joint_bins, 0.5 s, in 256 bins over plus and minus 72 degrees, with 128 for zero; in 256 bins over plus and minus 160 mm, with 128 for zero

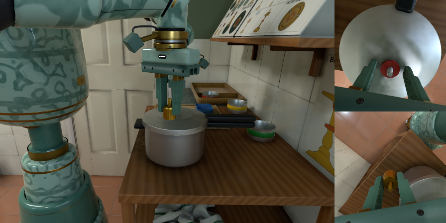R joints 65 47 -69 110 113 -119 -135, 420 -224 1067, 1 -1 -100, -81 58 -1, 26. L joints 88 2 -111 77 -113 82 -128, 441 -28 1003, 0 0 -100, 0 -100 0, 50. Torso joints 469. Base. Camera 415 -646 1207, 0 94 -33, 100 0 1

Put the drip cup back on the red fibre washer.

128 128 128 128 128 128 128 0 138 145 128 150 129 130 130 182 128 128 128 128
